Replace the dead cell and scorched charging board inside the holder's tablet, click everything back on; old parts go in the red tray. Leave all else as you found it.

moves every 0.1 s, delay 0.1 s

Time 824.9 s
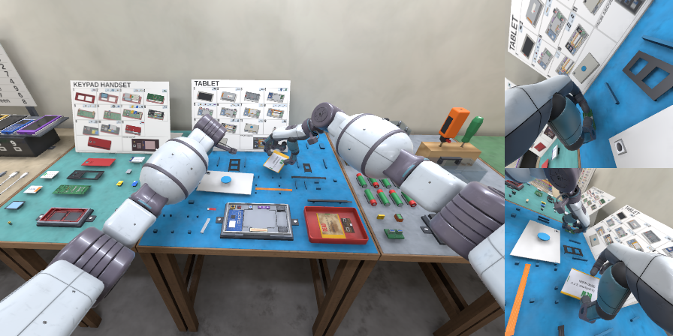C537 R528627434484598509419481556034t523521641i523595643m509556580e600579313 L448634442453588504502506400003t524458633i527425636m509445593e424606311

R500505500
R500507500
R500506500
R500506500
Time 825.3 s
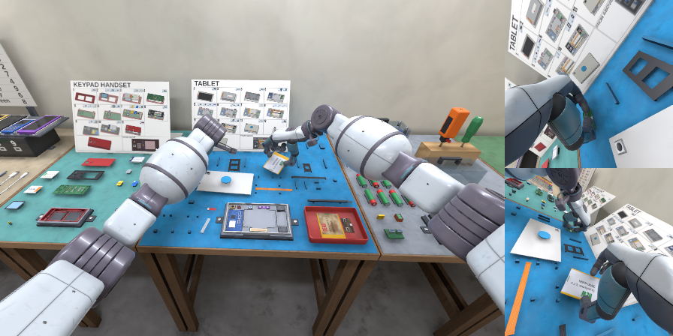C537 R527629434484598509419482556034t523521641i523595643m509556579e600580312 L448634442453588504502506400003t524458633i527425636m509445593e424606311

R500506500
R500506500
R500507500
R501506500
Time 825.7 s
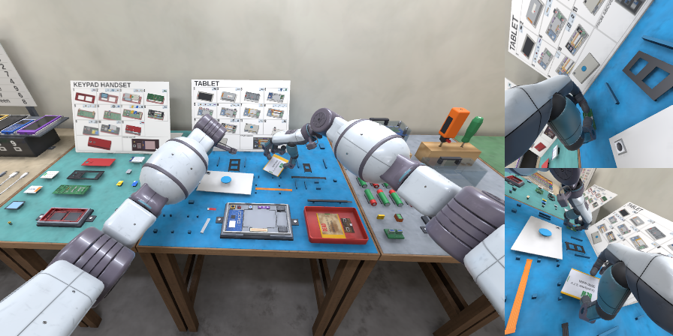C537 R527632434484598509419481556034t523521641i523595643m509556579e599581312 L448634442453588504502506400003t524458633i527425636m509445593e424606311

R500507500
R500506500
R500507500t500510498i501490498m500500499
R500504500t500503499i500497499m500500499
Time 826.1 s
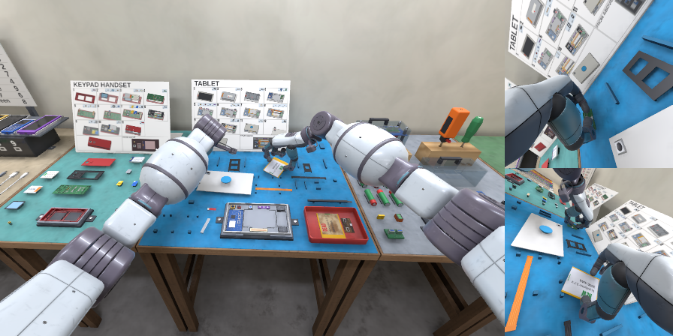C537 R528635434484598509419482556034t523521641i523595643m509556579e598582312 L448634442453588504502506400003t524458633i527425636m509445593e424606311

Rt500500501i500500501m500500501
R499497500t500499502i500501502m500500501
R500493500
R500491500
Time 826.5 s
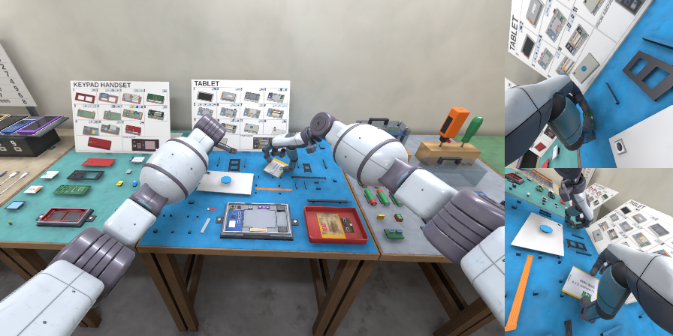C537 R527634434484598509419481556035t523520642i523596644m509556580e598582312 L447634442453588504502506400003t524458633i527425636m509445593e424606311

R500491500m500499503
Rt500499500i500501500m500499507
Rm500500507
Rt499498500i499502500m500500508
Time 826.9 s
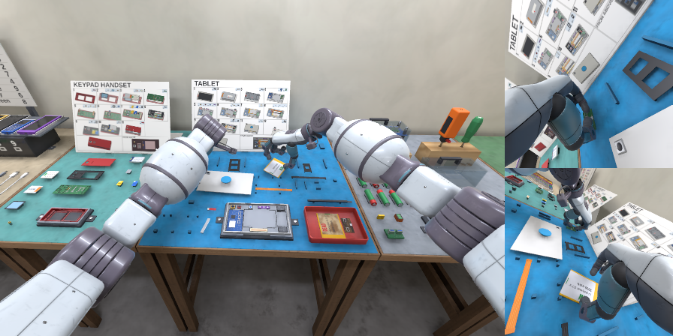C537 R528631434484598509419481556036t523519643i523597645m509555585e599581312 L448634442453588504502506400003t524458633i527425636m509445593e424606311

R500500500m500500506
R500499499m500499505
R498493494500501500500
R496490489500502500500m500500502e515495495
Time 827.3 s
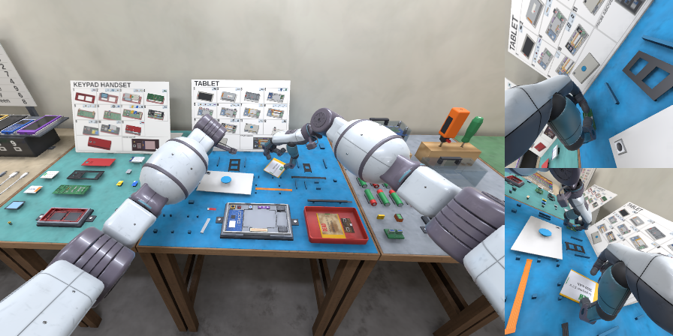C537 R527630433484598509419482556038t522518643i522598645m509554592e600581312 L448634442453588504502506400003t524458633i527425636m509445593e424606311

R496497489
R497507493
R498510497
hold
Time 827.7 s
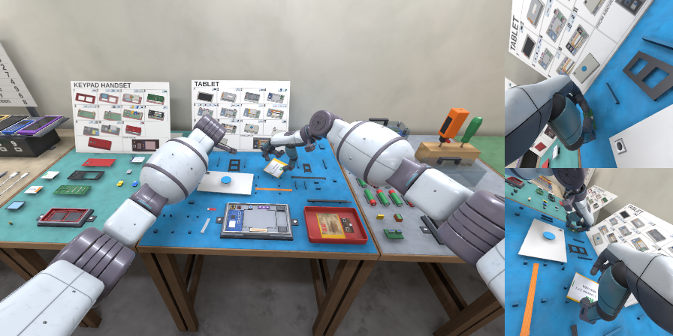C537 R526632430484598510420482557038t522518643i522598645m509555593e603582310 L448635442453588504502506400003t524458633i527425636m509445593e424606311

R500500500
hold
hold
hold
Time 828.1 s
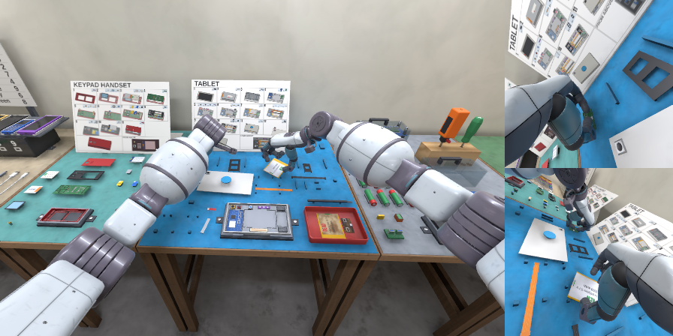C537 R526631430484598510420481557038t522518643i522598645m509555593e604582310 L448634442453588504502506400003t524458633i527425636m509445593e424606311

R499505501500501500500
R499510501
R498511501
R499507501
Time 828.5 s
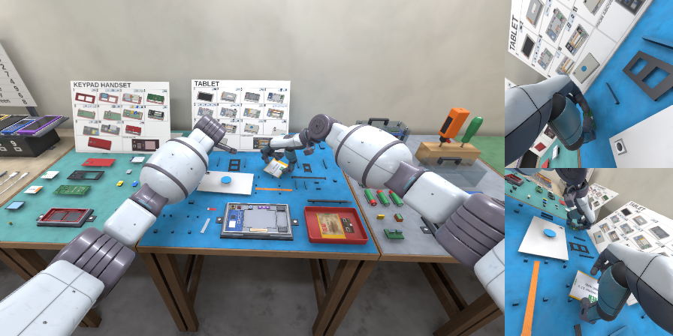C537 R525635430484598510421481558038t522518643i522598645m509555593e603583310 L448635442453588504502506400003t524458633i527425636m509445593e424606311

R499503501
hold
hold
Rt501502497i501499497
Rt500502500i500498500
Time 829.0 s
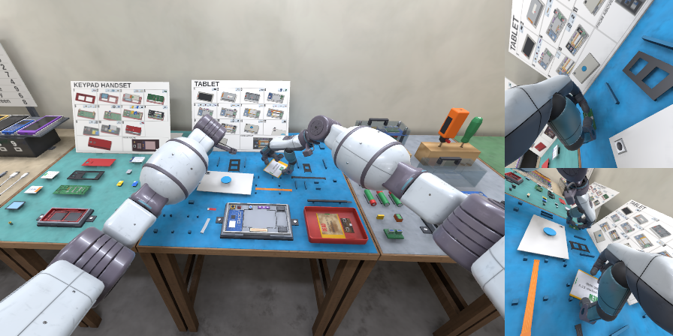C537 R525635430484598510421482558038t522518643i522598645m509555593e602583310 L448634442453588504502506400003t524458633i527425636m509445593e424606312

Rt501506499i501494499m500500497
Rt501508499i501492499m500499496
Rt500504499i500496499
Ri500498499m500500496
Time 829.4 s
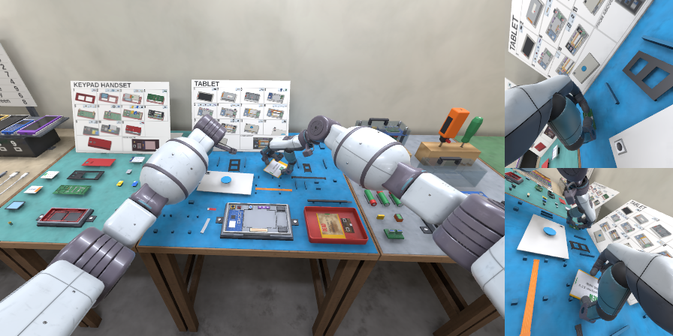C537 R525635430484598510421482558033t523521642i523594644m509554591e602583310 L448634442453588504502506400003t524458633i527425636m509445593e424606312

Rt500504499i500497499
Rt500505499i500496499m500500497
Rt500506499m500500498
R500499500i501494499m500500498
R500496500t501507499m500501498
R500491500t501508498i501493498m500500498
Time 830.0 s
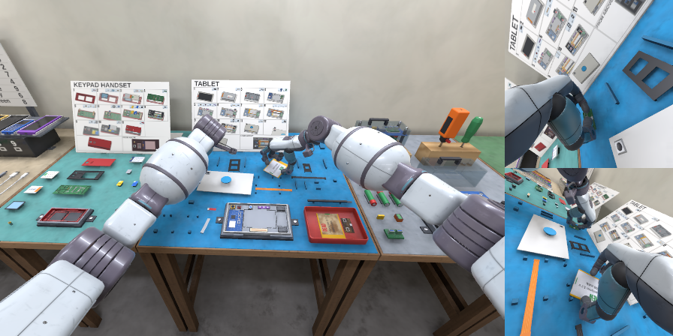C537 R525635430484598510421481558034t523521641i523595643m509554585e602583310 L448634442453588504502506400003t524458633i527425636m509445593e424606311

R500486500
R500482500t500509498i501491498m500500498
R500482500
R500488500t500511498i501490497m500501498
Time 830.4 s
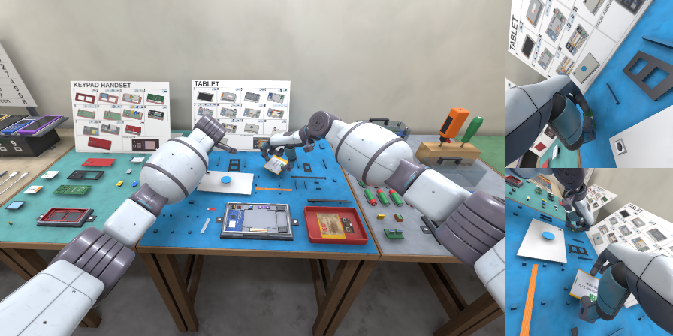C537 R525629430484598510421481558034t523521641i523595643m509555583e603581310 L448634442453588504502506400003t524458633i527425636m509445593e424606311

hold
Rt500512498i502488497m500500498
hold
R500500499500499500500t500513497i502487497m500500498
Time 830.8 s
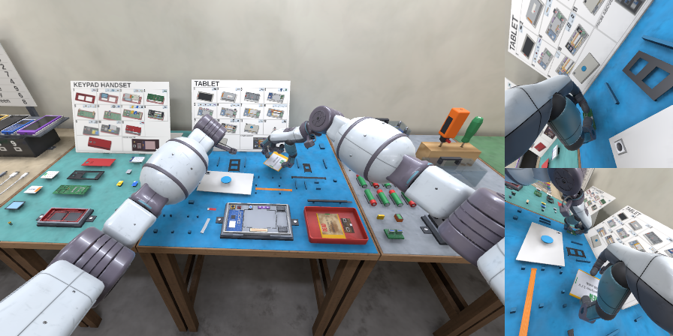C537 R525627430484598510421481558034t523521641i523595643m509555581e604580310 L448635442453588504502506400003t524458633i527425636m509445593e424606311

R499499495501495500500e502498500
R498499489501490499500
R497499485501485499500
R495500482500483499500
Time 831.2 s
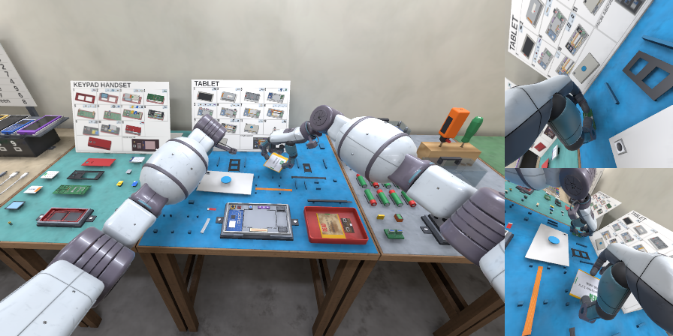C537 R525627427484598510415482549034t523521641i523595643m509555579e604580310 L447634442453588504502506400003t524458633i527425636m509445593e424606311

R495500481500482498500
R495500481500481498500
R496500481500481498500
R496500481500482498500
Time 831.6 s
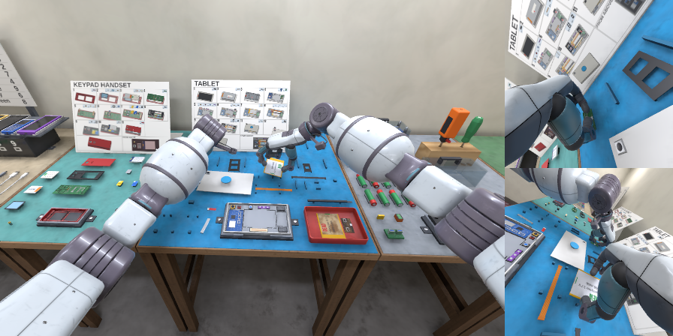C537 R522627419485599507405483525034t523521641i523595643m509555579e603581311 L448634442453588504502506400003t524458633i527425636m509445593e424606311

R496500481501482498500e496496504
R495500481501481498500
R495499481500481498500
R495499481500481498500
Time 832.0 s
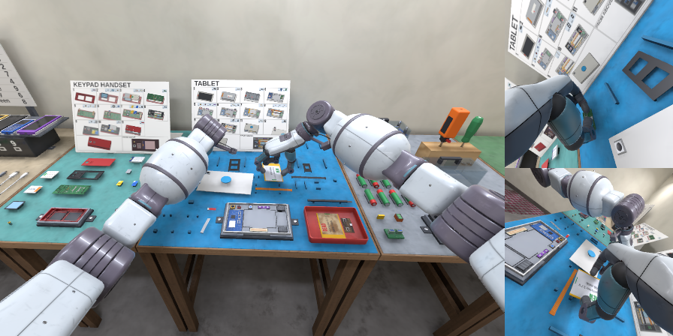C537 R521627411486599505401486498034t523521641i523595643m509555579e601580312 L447634442453588504502506400003t524458633i527425636m509445593e424606311

R495500481500482497500
R496500481500482497500
R495499481500481498500
R495500481500481498500
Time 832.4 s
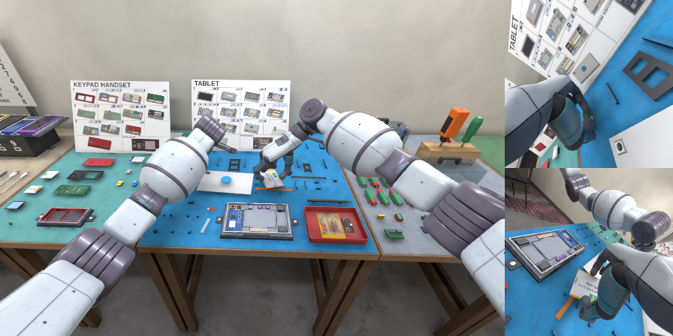C537 R519627402488599503406490469034t523521641i523595643m509555579e597579314 L447634442453588504502506400003t524458633i527425636m509445593e424606311

R495500480500482497500e493494505
R496500480500482497500e494493505
R496499481500481498500
R495500481500481498500
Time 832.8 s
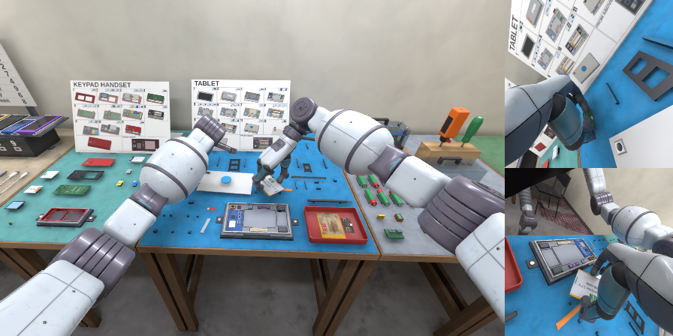C537 R517627394491600501415493447034t523521641i523595643m509555579e595577315 L448634442453588504502506400003t524458633i527425636m509445593e424606311

R495500481500482497500
R495500480500482497500
R495499481500482498500
R495500481500481498500
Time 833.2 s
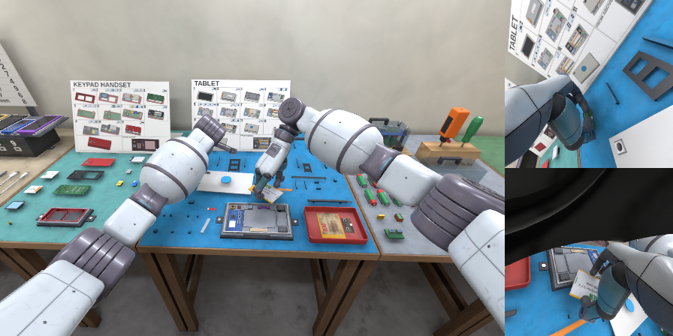C537 R515627386494600501432496427034t523521641i523595643m509555579e592577316 L448634442453588504502506400003t524458633i527425636m509445593e424606311

R495500481500481498500e493495504
R495500480501482497500e496494503
R495499480501482497500e498490504
R495500480500482498500e498485505
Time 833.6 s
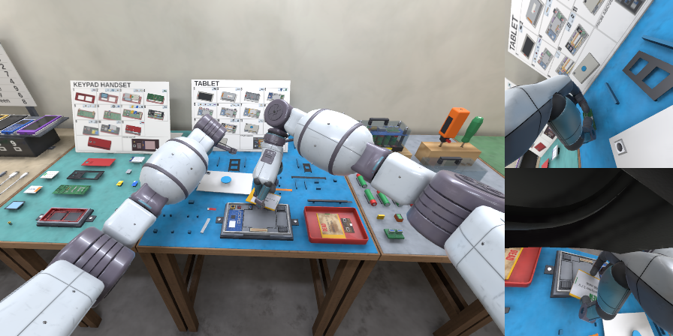C537 R513627378497600501454500411034t523521641i523595643m509555579e590576317 L447634442453588504502506400003t524458633i527425636m509445593e424606311

R495500481500482498500e498481506
R495499482500482498500e497480506
R496500484500484498500e497480506
R497502487500488498500e498481505
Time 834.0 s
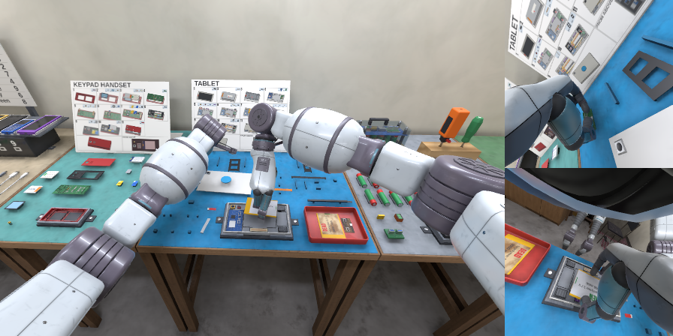C537 R511627369500600502482502402034t523521641i523595643m509555579e590566320 L448634442453588504502506400003t524458633i527425636m509445593e424606311

R499508492500493499500e499491502
R500514497e498502500
R500511500
hold
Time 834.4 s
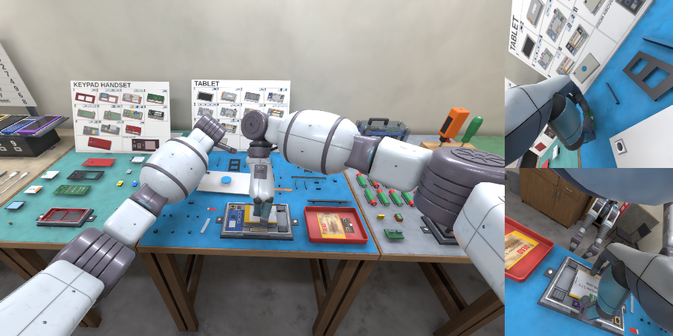C537 R510631367501600502488502401034t523521641i523595643m509555579e589565321 L447634442453588504502506400003t524458633i527425636m509445593e424606311

hold
hold
hold
hold
R499500498
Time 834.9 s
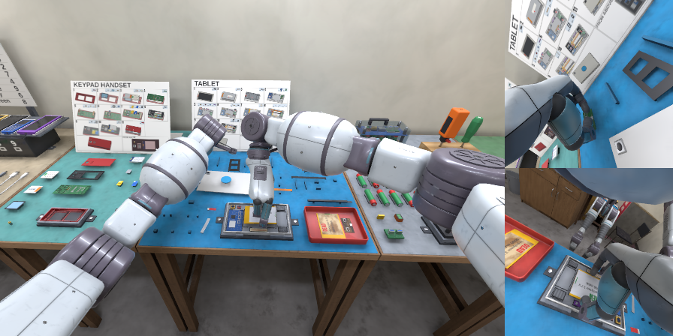C537 R510631367501600502488502401034t523521641i523595643m509555579e589565321 L448634442453588504502506400003t524458633i527425636m509445593e424606311

R498501496500501500500
hold
hold
hold
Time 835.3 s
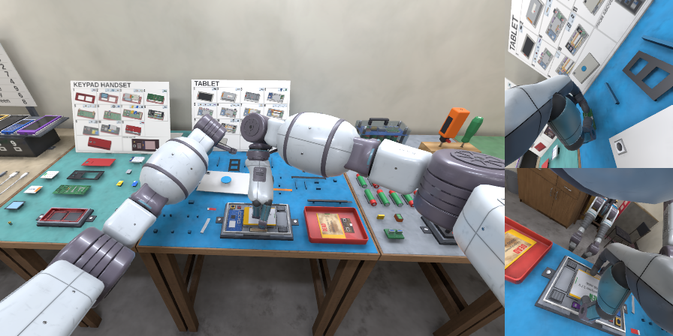C537 R510631366501600502487502401034t523521641i523595643m509555579e590566321 L448634442453588504502506400003t524458633i527425636m509445593e424606311

R500502500
R500504499
R500505499
R500504500
R500503500
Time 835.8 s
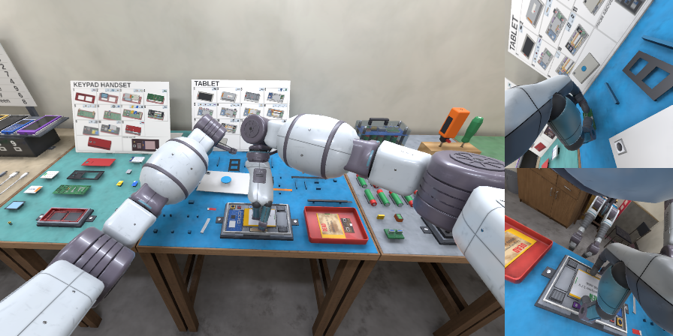C537 R510633366501600502487502401034t523521641i523595643m509555579e590566320 L448634442453588504502506400003t524458633i527425636m509445593e424606311

R500502500
hold
R500502500t500510498i501491498m500500499
Rt500503499i500497499m500500499
Rt500500501i500500501m500500501
R500499500t500499501i500501501m500500501
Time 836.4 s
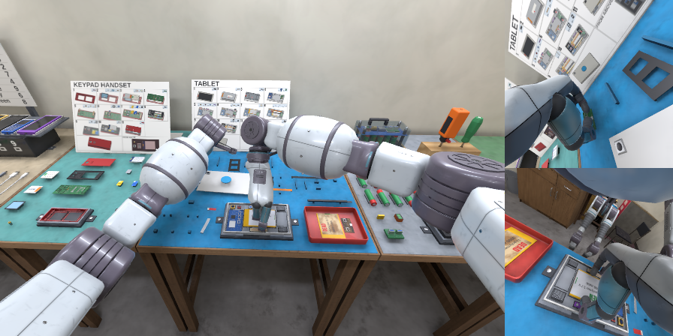C537 R510633366501600501487502401034t523521641i523595642m509555579e589567320 L448634442453588504502506400003t524458633i527425636m509445593e424606311

R500496500
R500492500i500501501
R500490500i500501500m500499505
Rt499499500m500499508
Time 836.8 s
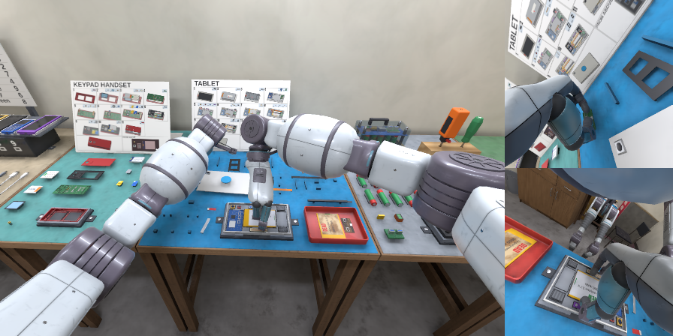C537 R510632366501600502487502401035t523520642i523596644m509555580e590566320 L448634442453588504502506400003t524458633i527425636m509445593e424606311

Ri499502500m500499509
Rm500500507
R500500500t500499500m500500505
R500499500500501500500t501501497i501499497m500500504 L500501500
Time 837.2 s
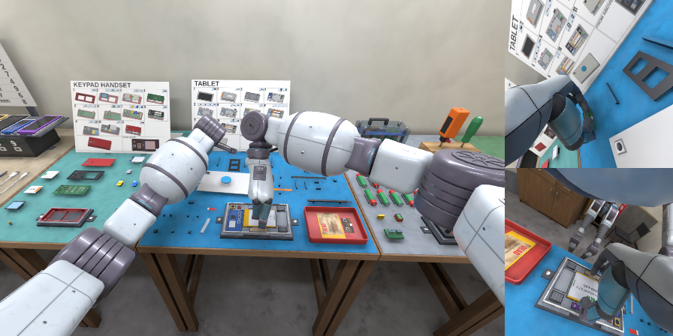C537 R510630366501600502487502401036t522519642i523597644m509554589e590566320 L448634442453588504502506400003t524458633i527425636m509445593e424606311

R502496502500504500500t502505491i502495491 L498504500500499499500
R504494505500508500500t501508492i502492492 L497508501
R507495508500513500500t501510494i502491495e511496497 L496509501
R509498510500517500500t500510498i501490499 L497507501t500499500i500502500
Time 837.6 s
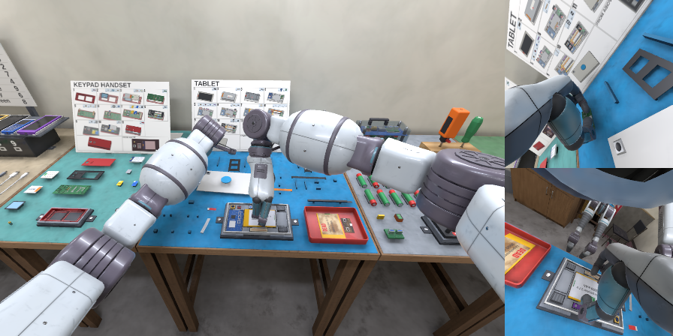C537 R511628367501600502479502402027t524525634i525591636m509554593e592565320 L447637442454589504503506400003t524458633i527425636m509445593e424607311

R510499511500519500500i501489500 Lt500496500i500505500
R509500510500519500500i501489500 Li500505500
R509501510500519501500t500504500i500495500 L499502499t500496500i500505500
R510501511500519501500t500506500i500495500 Lt500496500i501505500
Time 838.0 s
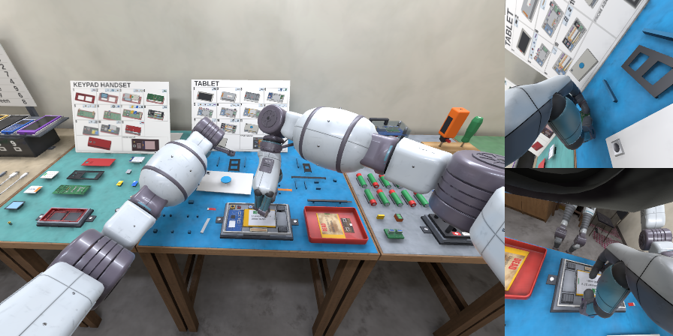C537 R515628372502600501453502412012t524533633i526578636m509554593e598566317 L446637442454589504503506400000t524455633i527429635m509445593e424607311

R510500511500519500500i500499500e516499493 L500502500500500500500t500501500i501505500
R510500511500519500500t500498499i500496499m500500499e517497493 L500502500t500501500i500502500
R509500511501518500500t500497500i500499500m500501500 Lt500498498i500502498m500500499
R510500511501518500500t500501500 Lt501495497i501503497m500501496
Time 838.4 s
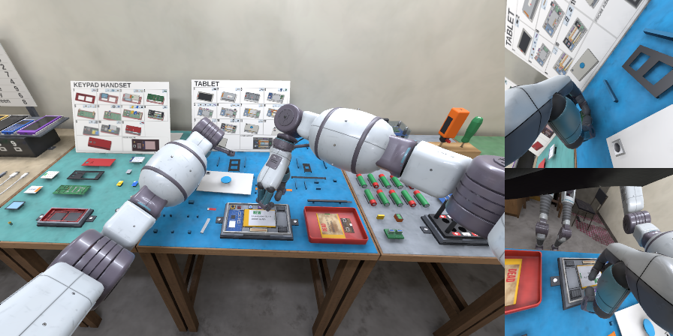C537 R519628376502600500431502428007t524537633i527575635m509554593e605566315 L446637443454589505503506400000t524455633i527432636m509445593e424607311

R509500511501519501500m500500501 L500500499t501494497i501505497
R509501511500519501500t500504500 L500497500m500500496
R509500510500519500500t500501499i500499499 L500494500t501495498i501505498m500500496
R510500510500519500500t500502499i500497499m500500498e516497492 L500491500t500497499i500503499m500500496
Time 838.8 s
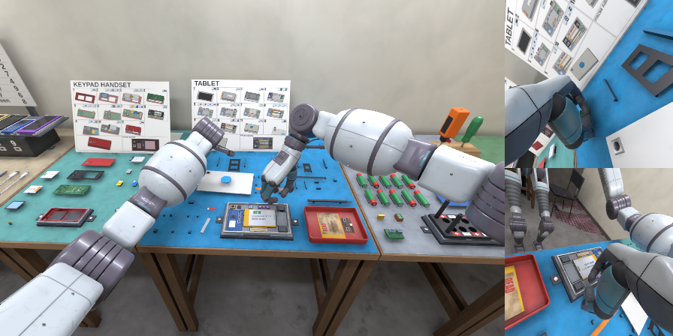C537 R522628380502600500415502447006t524539633i527575636m509554593e609567312 L446637442454589504503506400000t524455633i527431635m509446589e423607311

R510500510501519500500t500502500i500501500m500500499 L500490500t500498499i500502499m500500496
R510500511501518500500t500502500i500499500 L501489500m500500496
R509500511501518501500i500502501m500500501 L500492500m500499497
R510501511501519501500t500501500i500501500 Lt500497499i500503499
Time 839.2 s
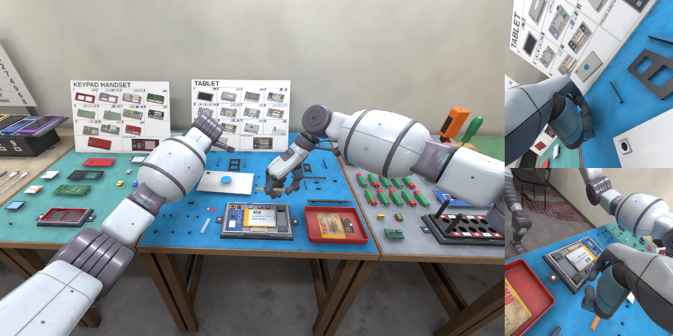C537 R527628385502600500403502475003t524541633i527574635m509554592e617566307 L446632442454589504503506400000t524455633i527431635m509446583e423606312

R510500510500519500500i500501500
R509500510500519500500e514496491
R509500511501519500500e514495491
R510500511501519500500e513495492
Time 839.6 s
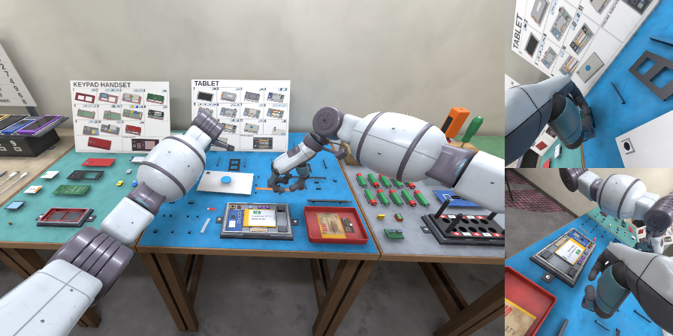C537 R531628389502600499400502500003t524541633i527575635m509554593e621566304 L446632442454589504503506400000t524455633i527431635m509445582e423606312

R510500510501519501500e513496492
R510500510501518501500e512496491 Le497498501
R510501510501518501500e512497491
R509500511501519501500e511495492 L500500500
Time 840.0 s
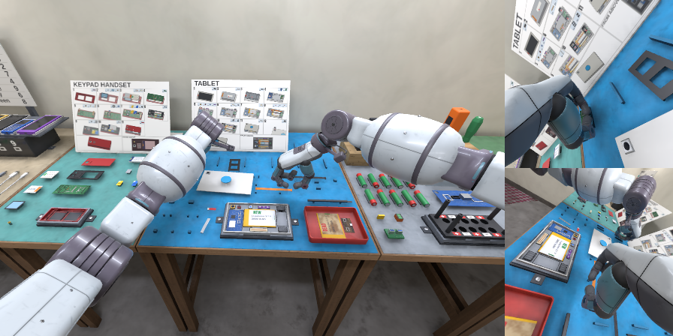C537 R535628394501600499405501530003t524541633i527575635m509554593e628563300 L446632442454589504503506400000t524455633i527431636m509445582e422605312

R510500511501519501500e510494493
R510500510501519501500
R509500510501519501500
R509500511501519501500
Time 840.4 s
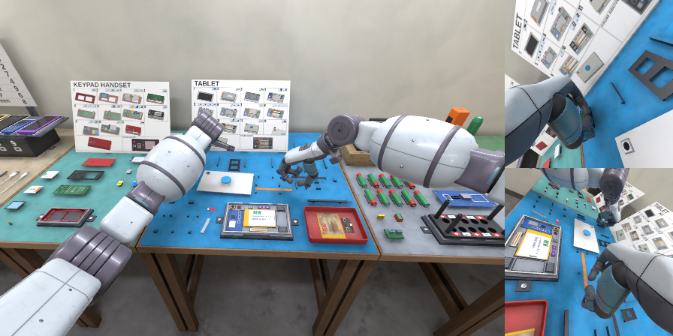C537 R539628399499600499417500556003t524541633i527575635m509554593e631561298 L446633442454589504503506400000t524455633i527431636m509445582e422605312

R510500511501519501500
R510501510501519501500
R510500510501519501500e504493498
R510500510501518500500e503492499
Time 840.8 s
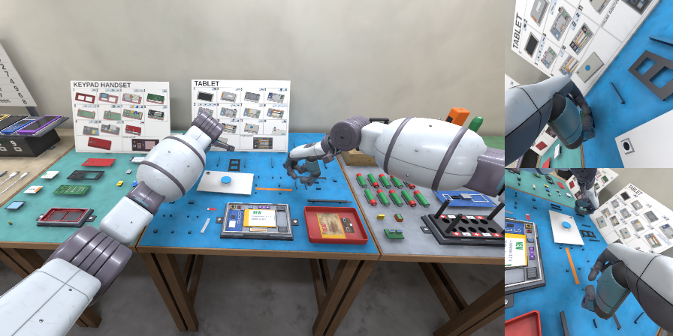C537 R544628403497600500436498577003t524541633i527575635m509554593e633559296 L446633442454589504503506400000t524455633i527431636m509445582e422605312

R510499511501519500500
R509500511501519501500
R510500511501519501500
R510501510501519500500
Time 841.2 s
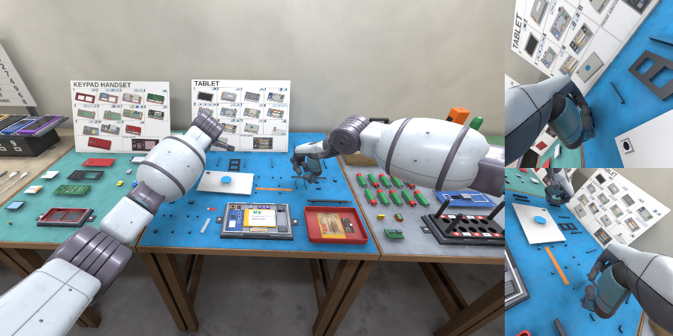C537 R547628408496600502456497590003t524541633i527575635m509554593e634558296 L446632442454589504503506400000t524455633i527431636m509445582e422605312

R509501510501519500500
R509500511501519500500e496500503
R509500511501519501500e495501504
R509499511501519501500e494501505
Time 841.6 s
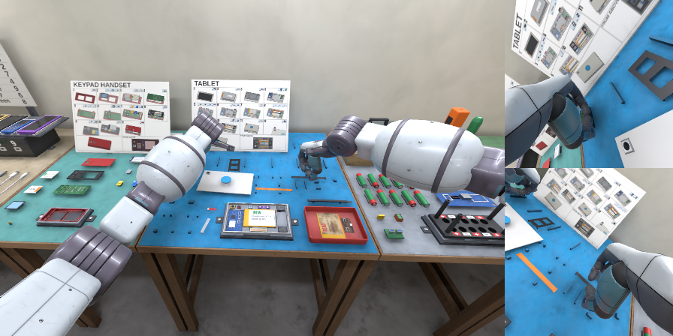C537 R552628413496600504486496599003t524541633i527575635m509554593e632559297 L446633442454589504503506400000t524455633i527431636m509445582e422605312

R509501510501518500500
R509500510501518500500
R507504508500515500500
R505508506500511500500
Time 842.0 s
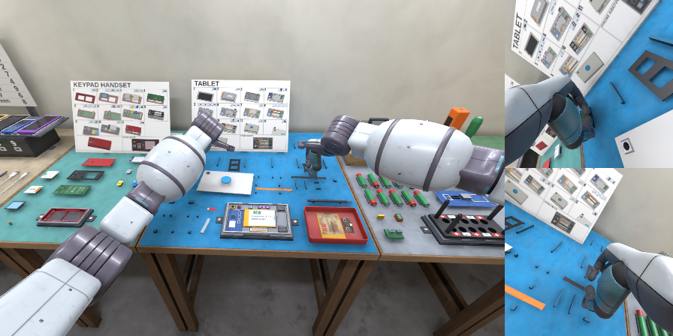C537 R555628417495600506510495599003t524541633i527575635m509554593e630560299 L446633442454589504503506400000t524455633i527431636m509445582e422605312

R502515503
R501520500
R501515500
hold
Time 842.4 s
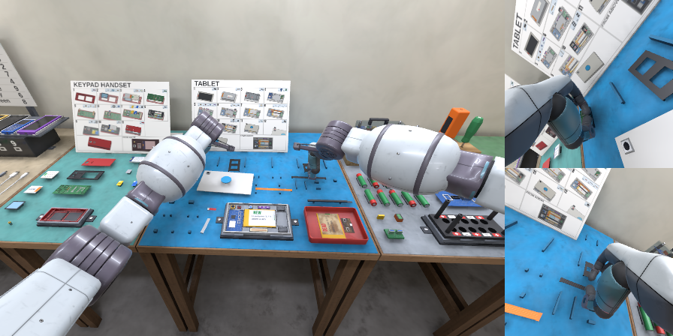C537 R557634418495600506520495598003t524541633i527575635m509554593e628564300 L446633442454589504503506400000t524455633i527431636m509445582e422605312

hold
hold
hold
L505492496500500499500
R500500500500501500500 L512485489
